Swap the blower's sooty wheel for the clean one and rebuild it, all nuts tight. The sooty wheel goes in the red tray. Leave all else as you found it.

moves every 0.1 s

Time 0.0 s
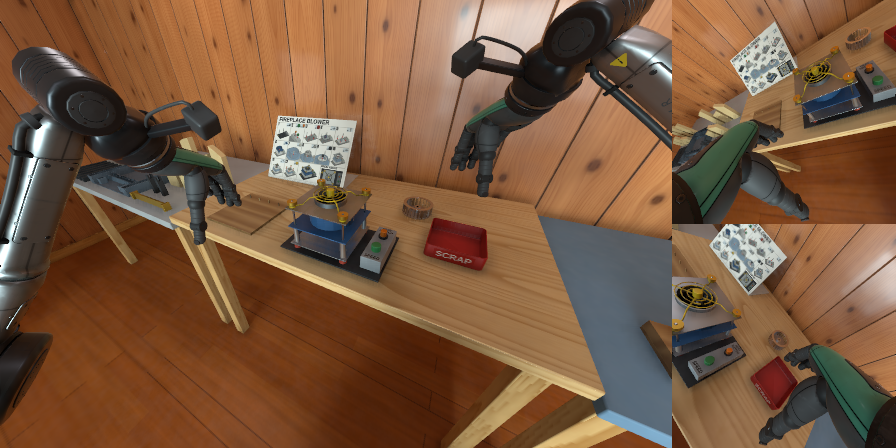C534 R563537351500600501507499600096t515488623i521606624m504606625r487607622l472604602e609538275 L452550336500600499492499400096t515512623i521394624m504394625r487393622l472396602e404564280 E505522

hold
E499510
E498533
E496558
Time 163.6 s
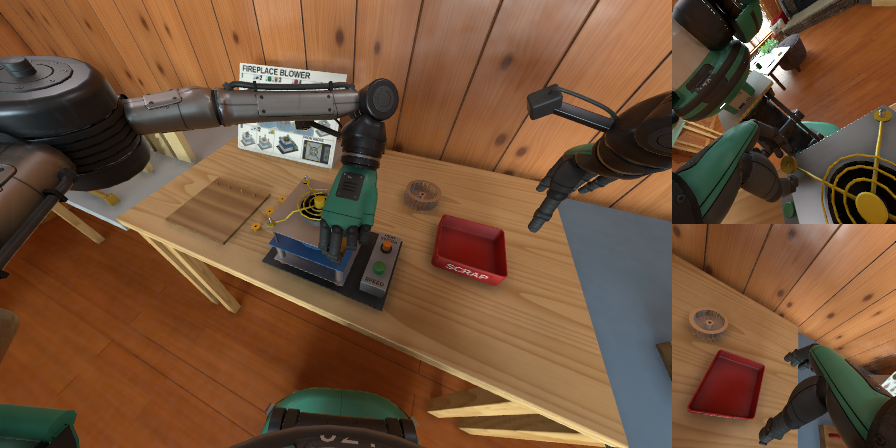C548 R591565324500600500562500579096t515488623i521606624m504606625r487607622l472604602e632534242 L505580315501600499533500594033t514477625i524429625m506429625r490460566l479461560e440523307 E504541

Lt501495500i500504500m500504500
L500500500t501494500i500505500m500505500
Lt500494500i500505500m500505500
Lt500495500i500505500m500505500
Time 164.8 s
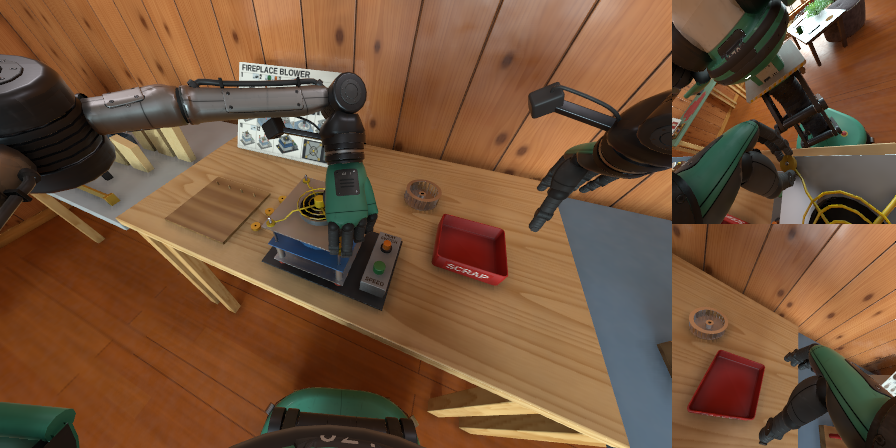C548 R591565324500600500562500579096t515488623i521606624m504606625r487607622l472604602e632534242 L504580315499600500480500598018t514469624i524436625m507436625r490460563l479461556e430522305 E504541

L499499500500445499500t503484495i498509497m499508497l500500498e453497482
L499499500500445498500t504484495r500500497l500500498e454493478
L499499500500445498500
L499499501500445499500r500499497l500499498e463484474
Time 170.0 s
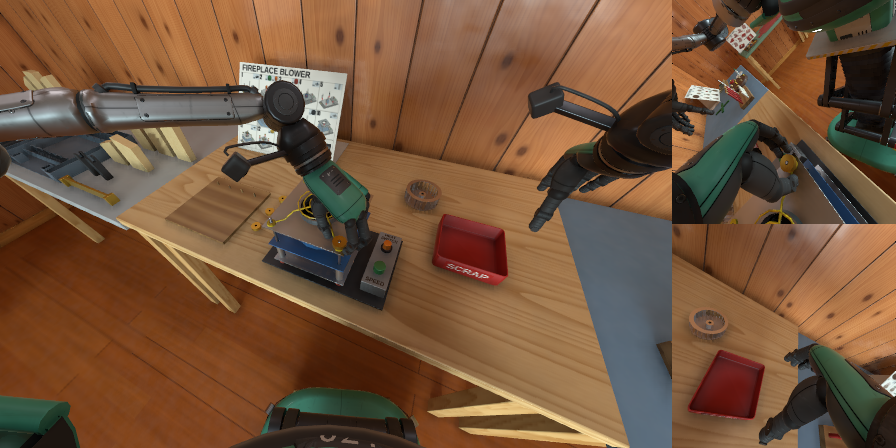C548 R591565324500600500562500579096t515488623i521606624m504606625r487607622l472604602e632534242 L504580315500600500426500567032t515477624i523430625m506429625r490460566l478461559e412520297 E504541

L501500499500555501500
L501500499500555501500e547504519
L500501500500555502500
L500500500501555502500e546498511
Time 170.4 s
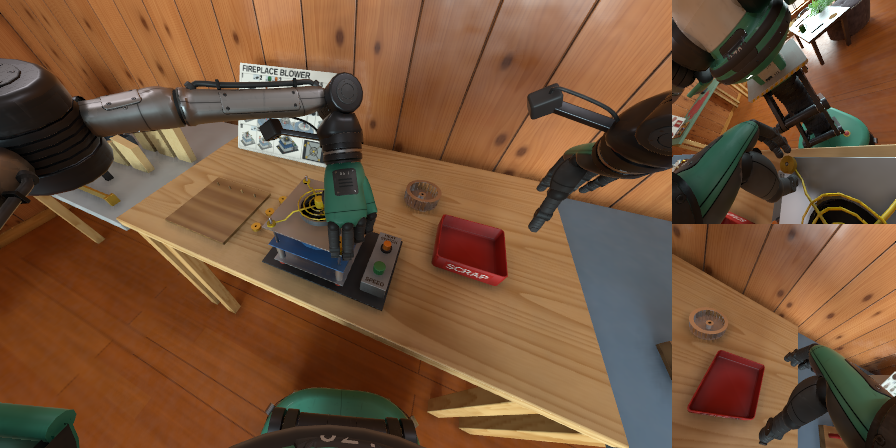C548 R591565324500600500562500579096t515488623i521606624m504606625r487607622l472604602e632534242 L504580315501600500488500599032t515477624i523430625m506429625r490460566l478461559e431523305 E504541

L500500499501549502500
L500500500501528502500
L500500501501509501500
hold
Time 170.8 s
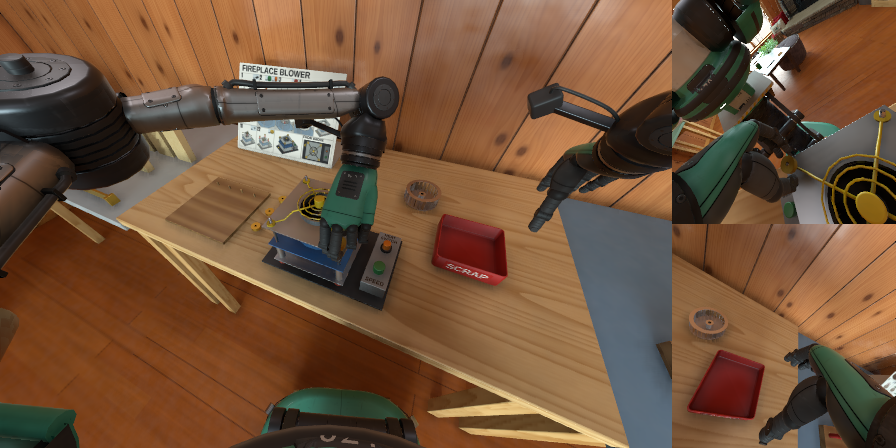C548 R591565324500600500562500579096t515488623i521606624m504606625r487607622l472604602e632534242 L504580315501600499533500594032t515477624i523430625m506429625r490460566l478461559e440523307 E504541

hold
L500500500t500496500i500504500m500504500
Lt500495500i500505500m500505500
Lt500495500
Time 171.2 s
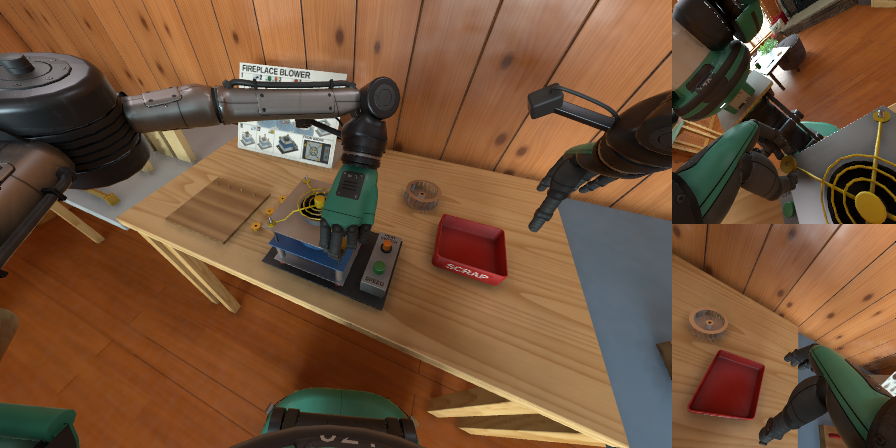C548 R591565324500600500562500579096t515488623i521606624m504606625r487607622l472604602e632534242 L504580315500600500533500594025t515473624i523434625m506433625r490460566l478461559e441523307 E504541

L500500500500499500500t500495500i500505500m500505500
L500500500500498500500t499500500i500505500m500505500
L499500499500497500500t500501500i500502500m500505500
L500500500500491500500t500496499i500502499m500501499
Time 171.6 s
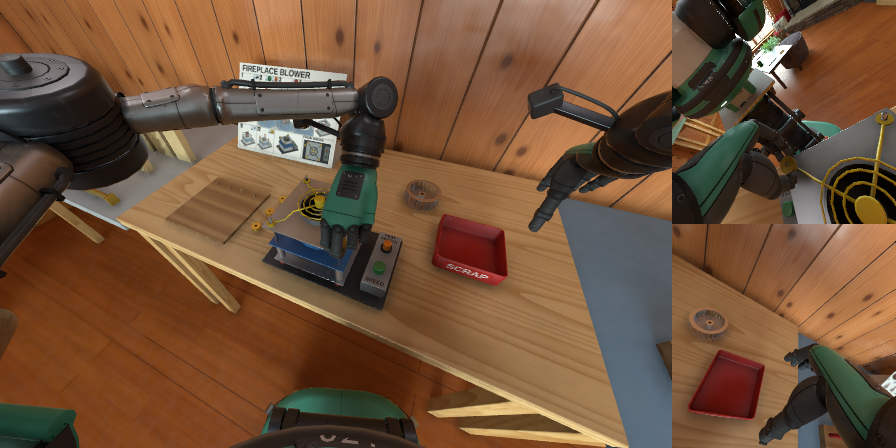C548 R591565324500600500562500579096t515488623i521606624m504606625r487607622l472604602e632534242 L504580315500600500529500596022t515474625i524437626m506437626r490460566l478461559e440523307 E504541

L500500500500482500500t501487497i499504498m500502498r500500498l501499499e488498498
L499500501500467500500t502485496i499505498m500504498r500500497l501500497
L499499500500453499500m500505498l501500497e463499492
L499499500500446499500t503487497i499506499m500506498r500500497l501500497
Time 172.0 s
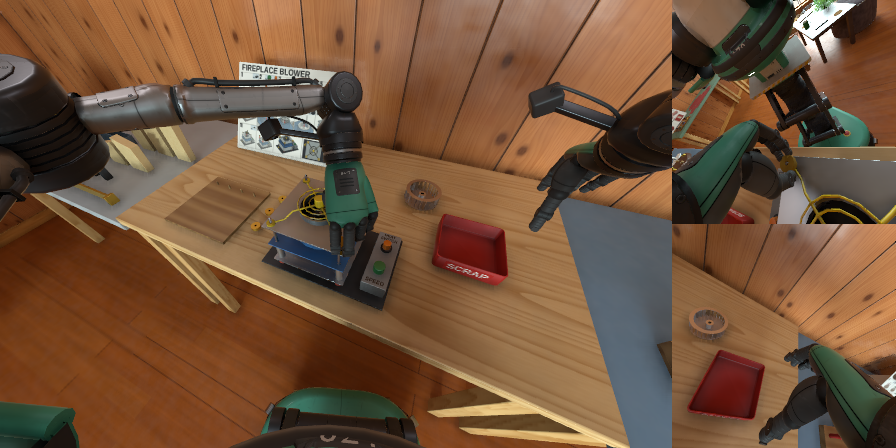C548 R591565324500600500562500579096t515488623i521606624m504606625r487607622l472604602e632534242 L504580315499600500485500599019t514471624i524436625m506436625r490460563l479461557e430522305 E504541

L499499500500445499500t503486496i499507498m500507497r500500497e454495483
L499499500500445499500t503484495i499508498m500508497l500500498
L499499500500445498500i499509497r500500497l500500498e458489476
L499499500500445498500l500500498
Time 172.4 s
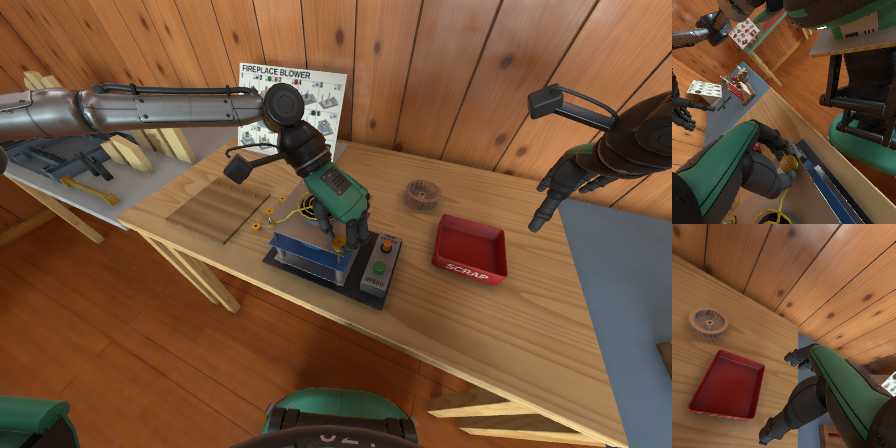C548 R591565324500600500562500579096t515488623i521606624m504606625r487607622l472604602e632534242 L504580315499600500417499556019t515470624i524436625m507436625r490460560l479461554e412520297 E504541

L499499500500446498500r500499497l500499498
L500498500500453498500e481475478
L500498500501460499500e495463482
L501498500501464500500m499508497r500499499l500499499
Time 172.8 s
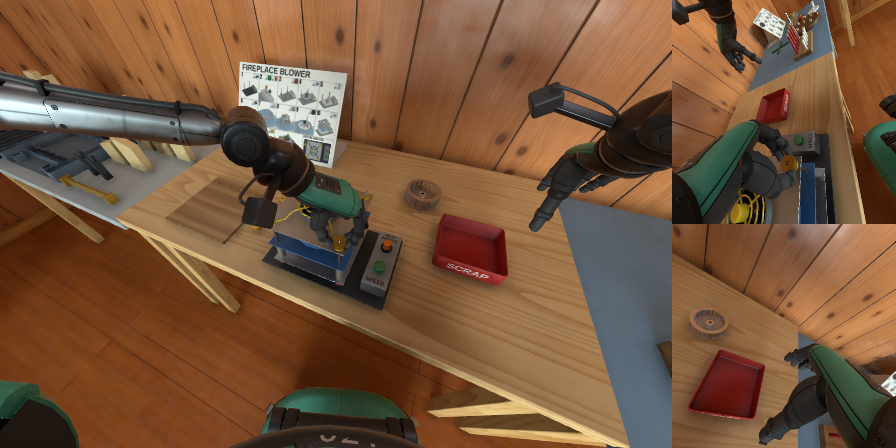C548 R591565324500600500562500579096t515488623i521606624m504606625r487607622l472604602e632534242 L504580315499600500402499482019t515470624i524436625m507436625r490459557l479460552e404508288 E504541

L500498500500466499500
L500499499500467499500e506483495
L500499500500467500500r499499499l500499499
L500499500500464500500
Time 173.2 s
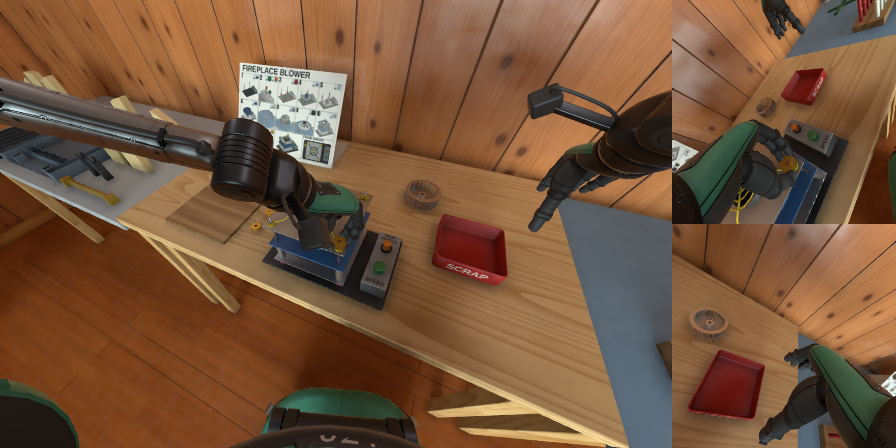C548 R591565324500600500562500579096t515488623i521606624m504606625r487607622l472604602e632534242 L504580315500600500422499437019t515470624i524436625m506437625r490458556l478458551e407499285 E504541

L501499500500458500500
L501499500500454499500e531489514
L501499500500450499500e543485516
L501499501500446499500
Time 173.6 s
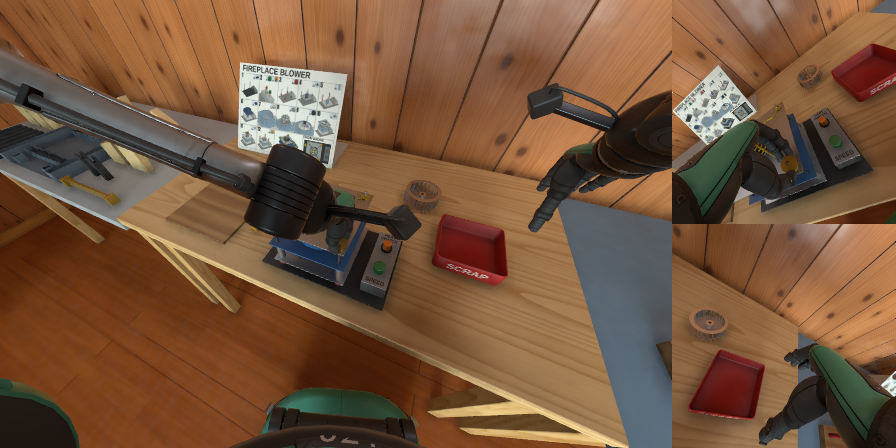C548 R591565324500600500562500579096t515488623i521606624m504606625r487607622l472604602e632534242 L504580315500600500481500402019t515471624i524437625m506437625r490458556l478458551e419495291 E504541

L501499501500444500500e556490516
L501500501499444500500
L501500501499445500500e550500510
L500500500499445500500t504482495i498507498r500499500
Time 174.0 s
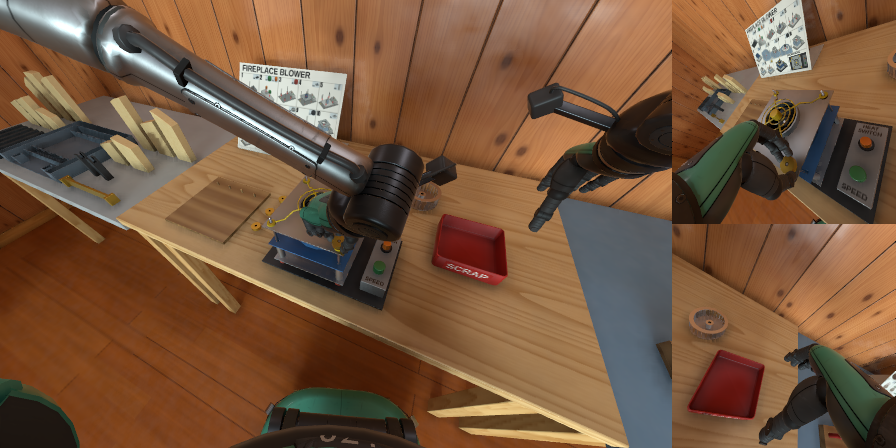C548 R591565324500600500562500579096t515488623i521606624m504606625r487607622l472604602e632534242 L504580315501600500559500419019t514471624i524438625m506437625r490458556l478458551e441493297 E504541

L500500500499444500500
L500500500499451500500e527510506
L500500500499472501500
hold
